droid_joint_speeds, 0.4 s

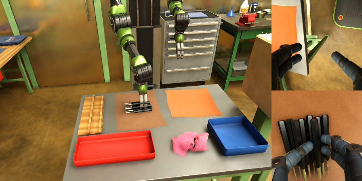R joints -23 30 39 7 -101 13, 520 -23 881, 12 1 -99, 98 16 12, 13, tips 0 -15 144, 12 15 147, -12 14 146. L joints 0 -49 137 0 -109 0, 169 223 1018, 32 0 -95, -95 0 -32, 55, tips 0 37 146, 12 -36 147, -12 -36 147. Torso joints 836. Base. Camera 1425 -12 1560, -84 -4 -54, -3 100 -4

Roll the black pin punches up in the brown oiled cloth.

[-0.01, -0.30, 0.70, -0.03, -0.22, 0.05, 0.88, 0.000, -0.003, 0.002, 0.000, 0.000, 0.000, 0.000, 0.000, 0.000, 0.00, 0.00, 0.00, 0.00, 0.00, 0.00, 0.56, 0.000, 0.000, 0.000, 0.000, 0.000, 0.000, 0.000, 0.000, 0.000, 0.000, 0.000, 0.000, 0.000]
